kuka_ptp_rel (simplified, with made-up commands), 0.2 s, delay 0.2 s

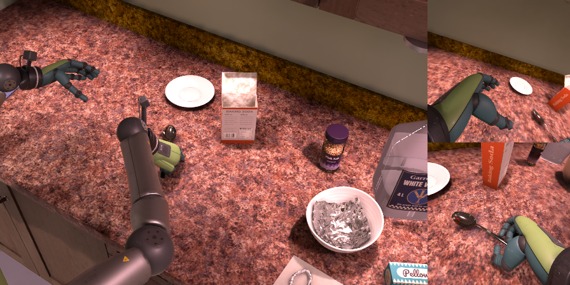R joints 76 -13 -84 60 47 -80 115, 584 223 2, -2 43 -90, 82 -50 -26, 11, tips 17 29 106, 18 66 108, 6 43 74, -10 40 66, -21 39 59. L joints -7 43 37 121 52 -63 64, 498 471 143, 64 -51 -57, -66 -75 -8, 89, tips 15 5 125, 21 -98 125, 4 -99 126, -13 -99 122, -28 -98 106. Camera 199 -604 1023, 39 57 -72, 84 -55 1

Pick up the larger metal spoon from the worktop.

R: PTP_REL {A1 0.05, A2 -0.16, A3 0.09, A4 0.39, A5 -0.06, A6 -0.44, A7 0.35}
R: GRIP(10.5)
L: GRIP(88.8)
